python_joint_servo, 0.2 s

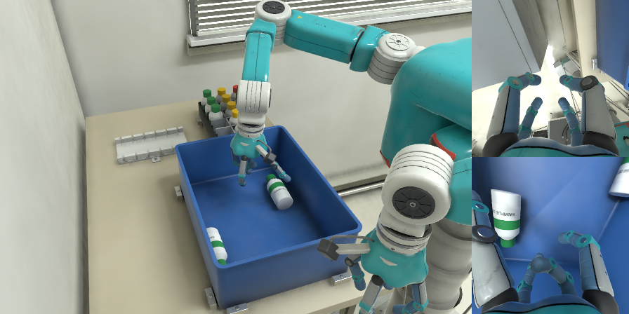R joints 82 78 -84 116 -90 73 -78, 435 -320 88, 8 1 -100, 69 -73 5, 71, tips 0 -102 103, 25 0 123, 0 -17 79, -25 0 123. L joints 115 45 -101 89 -61 77 -15, 482 123 200, -1 1 -100, 27 -96 -1, 43, tips 0 28 123, 28 0 123, 0 -28 123, -28 0 123. Torso joints 390. Base. Camera 818 296 693, -40 -69 -60, -86 50 -1
right.servo_j([1.431, 1.361, -1.458, 2.018, -1.564, 1.266, -1.369])
right.gripper.move(0.071)
right.move_thumb(0.000, -0.102, 0.103)
right.move_index(0.025, 0.000, 0.123)
right.move_middle(0.000, -0.017, 0.079)
right.move_ring(-0.025, 0.000, 0.123)
left.servo_j([2.015, 0.781, -1.755, 1.559, -1.062, 1.337, -0.255])
left.gripper.move(0.043)
left.move_thumb(0.000, 0.028, 0.123)
left.move_index(0.028, 0.000, 0.123)
left.move_middle(0.000, -0.028, 0.123)
left.move_ring(-0.028, 0.000, 0.123)
torso.move(0.390)
base.move(0.000, 0.000, 0.000)

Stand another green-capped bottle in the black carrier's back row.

right.servo_j([1.416, 1.381, -1.447, 1.987, -1.440, 1.306, -1.179])
right.move_thumb(0.000, -0.101, 0.102)
right.move_index(0.025, 0.000, 0.124)
right.move_ring(-0.024, 0.000, 0.123)
left.gripper.move(0.042)
